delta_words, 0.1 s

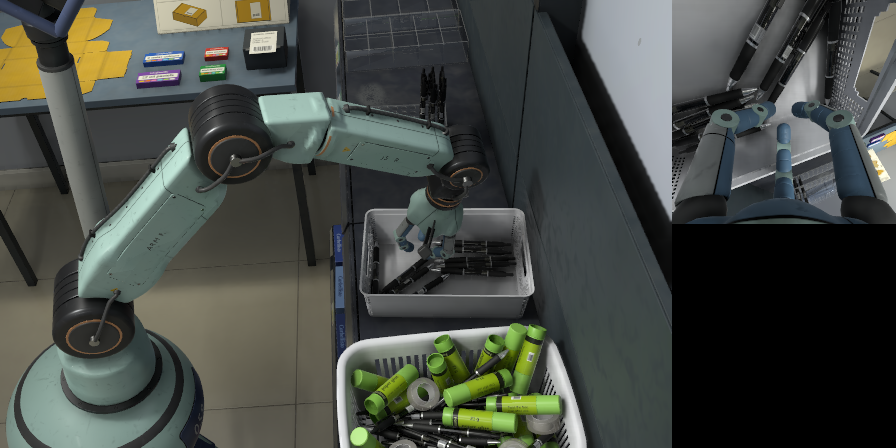R 69 966 934, -22 95 23, -65 -32 69, 23, tips 0 -20 147, 16 10 147, -17 9 147. Base. Camera 1012, -6 69 72, 100 8 0

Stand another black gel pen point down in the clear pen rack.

R left 3 down 16 near 4 tipnear 1 tipright 2 open 1t500500500i500500500m500500500 B500500500
